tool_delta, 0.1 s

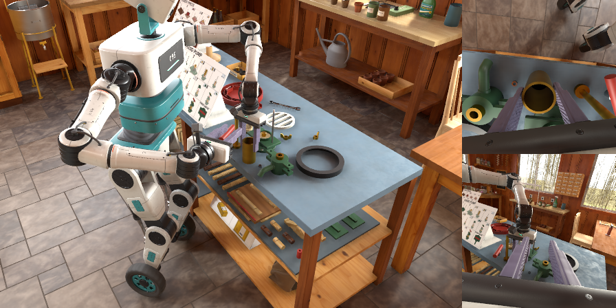R -5 700 1087, 46 14 88, 89 0 -46, 40. L 67 961 1376, 0 100 0, -75 0 66, 57. Base. Camera 1037, -1 59 81, 100 1 0

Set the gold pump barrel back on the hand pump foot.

R500500500500500500500 L500500500500500500490 B500500500
